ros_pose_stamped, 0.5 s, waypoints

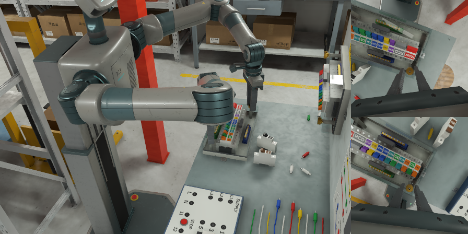R 431 26 75, 0 0 -100, 22 -97 0, 34. L 575 263 76, 0 0 -100, -38 93 0, 34. Base. Camera 624 -988 977, -25 76 -61, 97 24 -9
right_pose: {position: {x: 0.4315, y: 0.0260, z: 0.0749}, orientation: {x: 0.994, y: 0.113, z: -0.001, w: 0.001}}
right_gripper: {position: 0.0342}
left_pose: {position: {x: 0.5751, y: 0.2631, z: 0.0759}, orientation: {x: 0.192, y: -0.981, z: 0.000, w: 0.000}}
left_gripper: {position: 0.0341}
base: {forward: 0.0000, left: 0.0000, turn_left: 0.000}

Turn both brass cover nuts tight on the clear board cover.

right_pose: {position: {x: 0.4314, y: 0.0255, z: 0.0750}, orientation: {x: 0.748, y: 0.664, z: -0.001, w: 0.001}}
left_pose: {position: {x: 0.5752, y: 0.2631, z: 0.0756}, orientation: {x: 0.713, y: -0.701, z: 0.000, w: 0.001}}
base: {forward: 0.0000, left: 0.0001, turn_left: 0.000}
